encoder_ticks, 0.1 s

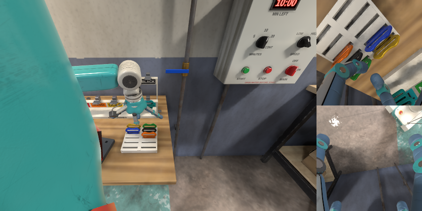R joints 86 42 -48 71 85 -115 -44, 537 -218 520, 0 0 -100, 0 100 0, 126, tips 0 -73 123, 72 0 123, 0 72 123, -72 0 123. L joints -13 47 -12 119 30 -90 -10, 275 434 117, 10 16 -98, -82 57 1, 126, tips 0 101 103, 12 0 123, 0 -98 106, -12 0 123. Torso joints 663. Base. Head 55 35. Camera 127 72 455, 47 67 -57, 82 -57 0
3032,2530,1503,2853,3020,739,1542,126,0,-73,123,72,0,123,0,72,123,-72,0,123,1904,2580,1910,3406,2392,1029,1940,126,0,101,103,12,0,123,0,-98,106,-12,0,123,663,0,0,2048,2673,2445

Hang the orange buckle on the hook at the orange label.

3031,2530,1503,2853,3020,739,1543,126,0,-73,123,72,0,123,0,72,123,-72,0,123,1979,2519,1844,3362,2336,1007,1965,126,0,101,103,12,0,124,0,-100,105,-11,0,123,664,0,0,2048,2673,2445
